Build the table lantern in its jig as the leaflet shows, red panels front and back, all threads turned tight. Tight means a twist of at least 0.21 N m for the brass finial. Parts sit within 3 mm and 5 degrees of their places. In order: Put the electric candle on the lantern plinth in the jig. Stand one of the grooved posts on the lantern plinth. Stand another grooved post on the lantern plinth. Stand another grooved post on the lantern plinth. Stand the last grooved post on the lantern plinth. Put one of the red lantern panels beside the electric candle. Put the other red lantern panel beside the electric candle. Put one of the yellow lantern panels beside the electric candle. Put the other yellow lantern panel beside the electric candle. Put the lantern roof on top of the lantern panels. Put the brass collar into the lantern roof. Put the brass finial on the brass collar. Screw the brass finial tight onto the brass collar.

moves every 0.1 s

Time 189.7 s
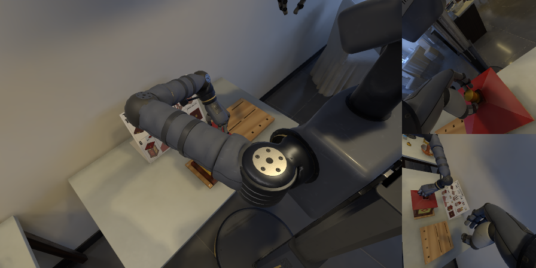C552 R578581449500600500400500505020t515530624i521564626m504565625r488565621l473567609e663578430 L514674387500600500424500565037t515480624i524427625m506427625r490459565l479461559e463598345

L500499499500447500500e476497459
L500500499500447500500
L500499499501447500500e481493456
L500499499501447500500e485487460
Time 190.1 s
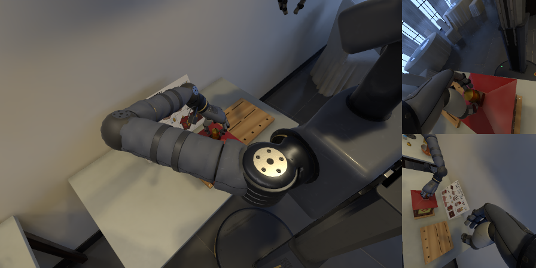C552 R578581449500600500400500505020t515530624i521564626m504565625r488565621l473567609e663578430 L514674387499600499400499501037t515480624i524427625m506427625r490459566l479461559e454597328

L501499499501456499500
L502499500501467499500e496483484
L501500500501473500500e500473495
L500500501501474501500
